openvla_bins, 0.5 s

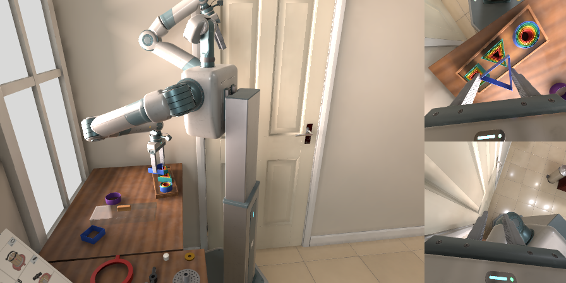R 53 -510 1446, 41 79 45, 29 36 -89, 41. L -307 147 1549, 1 92 38, -28 37 -89, 82. Base. Camera 807, -2 -93 -38

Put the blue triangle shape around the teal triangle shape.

128 128 128 128 128 128 83 151 137 127 130 124 126 161 128 128 128
